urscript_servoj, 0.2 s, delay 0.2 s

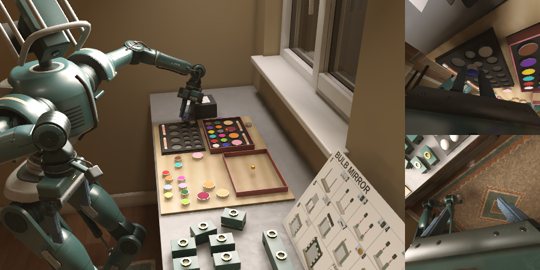R joints 25 100 -5 111 -73 105 -160, 321 -451 319, 0 0 -100, 0 -100 0, 110. L joints 51 86 -75 67 -62 90 -140, 291 561 72, -21 -46 -86, 91 -41 0, 28. Torso joints 371. Base. Camera 754 -1053 878, -20 86 -48, 98 21 -3
servoj([0.4421, 1.7534, -0.0948, 1.9393, -1.2807, 1.8332, -2.7838]) # right
rq_move(0) # right
servoj([0.8830, 1.5064, -1.3007, 1.1657, -1.0804, 1.5707, -2.4389]) # left
rq_move(191) # left
set_torso([0.371])
set_base([0.000, 0.000, 0.0000])

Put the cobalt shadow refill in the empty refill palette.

servoj([0.4450, 1.7539, -0.0979, 1.9397, -1.2806, 1.8329, -2.7841]) # right
servoj([0.8590, 1.4982, -1.3117, 1.1158, -1.0793, 1.5687, -2.5154]) # left
rq_move(197) # left
set_base([0.000, 0.000, 0.0001])
